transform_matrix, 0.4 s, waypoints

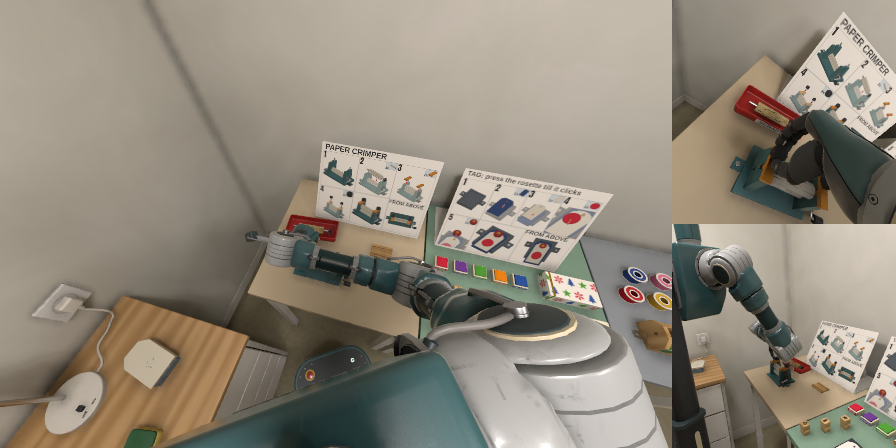R 478 -14 106, 0 1 -100, 83 -56 0, 19, tips 15 28 124, 24 63 126, 6 62 125, -10 43 56, -22 41 51. Base. Head -17 57. Camera 120 -23 779, 52 -16 -84, -29 -96 0
matrix: 0.563 0.826 0.003 0.478 0.826 -0.563 0.005 -0.014 0.006 -0.001 -1.000 0.106; gripper: 0.019; thumb: 0.015 0.028 0.124; index: 0.024 0.063 0.126; middle: 0.006 0.062 0.125; ring: -0.010 0.043 0.056; little: -0.022 0.041 0.051
base: 0.000 0.000 0.000
head: -0.294 1.000

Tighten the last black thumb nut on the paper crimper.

matrix: 0.692 0.722 0.000 0.476 0.722 -0.692 -0.003 -0.013 -0.002 0.003 -1.000 0.108; gripper: 0.024; thumb: 0.016 0.025 0.125; index: 0.024 0.066 0.126; middle: 0.006 0.065 0.126; ring: -0.010 0.042 0.056; little: -0.021 0.040 0.051
